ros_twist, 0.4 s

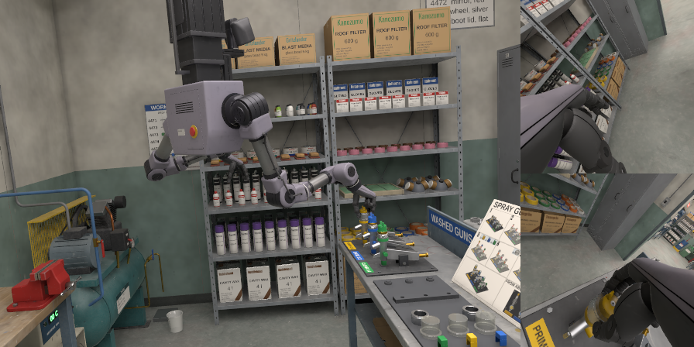R 577 -277 144, 0 1 -100, 98 -21 0, 39, tips 14 19 124, 23 73 125, 5 73 125, -12 41 57, -27 38 52. L 400 363 283, 0 0 -100, -100 0 0, 96, tips 15 12 123, 26 -105 124, 5 -106 125, -16 -106 122, -40 -102 103. Base. Camera -892 -1358 583, 64 76 -13, 76 -65 -8

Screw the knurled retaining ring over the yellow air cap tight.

right_twist: {linear: {x: -0.001, y: 0.000, z: -0.001}, angular: {x: 0.00, y: 0.00, z: -1.88}}
right_gripper: {position: 0.024}
right_thumb: {thumb_x: 0.000, thumb_y: 0.000, thumb_z: 0.000}
right_index: {index_x: 0.000, index_y: 0.000, index_z: 0.000}
right_middle: {middle_x: 0.000, middle_y: 0.000, middle_z: 0.000}
right_ring: {ring_x: -0.001, ring_y: 0.004, ring_z: -0.003}
right_little: {little_x: -0.001, little_y: 0.004, little_z: -0.004}
left_twist: {linear: {x: 0.000, y: 0.000, z: 0.000}, angular: {x: 0.00, y: 0.00, z: 0.00}}
left_gripper: {position: 0.096}
left_thumb: {thumb_x: 0.000, thumb_y: 0.000, thumb_z: 0.000}
left_index: {index_x: 0.000, index_y: 0.000, index_z: 0.000}
left_middle: {middle_x: 0.000, middle_y: 0.000, middle_z: 0.000}
left_ring: {ring_x: 0.000, ring_y: 0.000, ring_z: 0.000}
left_little: {little_x: 0.000, little_y: 0.000, little_z: 0.000}
cmd_vel: {linear: {x: 0.000, y: 0.000}, angular: {z: 0.000}}
